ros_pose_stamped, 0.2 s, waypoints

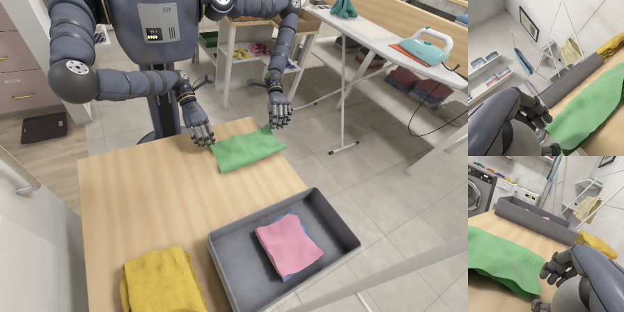R 455 49 837, 42 22 -88, 91 -12 41, 30, tips 15 24 124, 21 69 125, 4 69 125, -13 70 121, -28 72 109. L 471 309 839, 63 -27 -73, -67 29 -68, 30, tips 15 -24 125, 21 -69 126, 4 -69 126, -13 -70 122, -28 -72 109. Base. Camera 926 -158 1389, -52 36 -77, 44 89 12
right_pose: {position: {x: 0.4548, y: 0.0487, z: 0.8371}, orientation: {x: 0.710, y: 0.660, z: 0.238, w: 0.065}}
right_gripper: {position: 0.0298}
right_thumb: {thumb_x: 0.0150, thumb_y: 0.0242, thumb_z: 0.1243}
right_index: {index_x: 0.0211, index_y: 0.0692, index_z: 0.1253}
right_middle: {middle_x: 0.0038, middle_y: 0.0689, middle_z: 0.1252}
right_ring: {ring_x: -0.0125, ring_y: 0.0698, ring_z: 0.1212}
right_little: {little_x: -0.0280, little_y: 0.0719, little_z: 0.1092}
left_pose: {position: {x: 0.4714, y: 0.3086, z: 0.8386}, orientation: {x: -0.510, y: 0.779, z: -0.305, w: 0.202}}
left_gripper: {position: 0.0301}
left_thumb: {thumb_x: 0.0152, thumb_y: -0.0243, thumb_z: 0.1246}
left_index: {index_x: 0.0210, index_y: -0.0695, index_z: 0.1255}
left_middle: {middle_x: 0.0037, middle_y: -0.0694, middle_z: 0.1256}
left_ring: {ring_x: -0.0125, ring_y: -0.0697, ring_z: 0.1218}
left_little: {little_x: -0.0280, little_y: -0.0720, little_z: 0.1093}
base: {forward: 0.0000, left: 0.0000, turn_left: 0.000}

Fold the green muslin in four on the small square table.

right_pose: {position: {x: 0.4506, y: 0.0447, z: 0.8461}, orientation: {x: 0.669, y: 0.700, z: 0.230, w: 0.094}}
right_gripper: {position: 0.0303}
right_thumb: {thumb_x: 0.0147, thumb_y: 0.0235, thumb_z: 0.1241}
right_index: {index_x: 0.0208, index_y: 0.0692, index_z: 0.1252}
right_middle: {middle_x: 0.0038, middle_y: 0.0685, middle_z: 0.1251}
right_ring: {ring_x: -0.0126, ring_y: 0.0699, ring_z: 0.1212}
right_little: {little_x: -0.0279, little_y: 0.0720, little_z: 0.1091}
left_pose: {position: {x: 0.4573, y: 0.3113, z: 0.8386}, orientation: {x: -0.551, y: 0.765, z: -0.294, w: 0.155}}
left_gripper: {position: 0.0302}
left_thumb: {thumb_x: 0.0150, thumb_y: -0.0240, thumb_z: 0.1246}
left_index: {index_x: 0.0209, index_y: -0.0699, index_z: 0.1255}
left_middle: {middle_x: 0.0036, middle_y: -0.0695, middle_z: 0.1255}
left_ring: {ring_x: -0.0129, ring_y: -0.0697, ring_z: 0.1217}
left_little: {little_x: -0.0279, little_y: -0.0720, little_z: 0.1093}
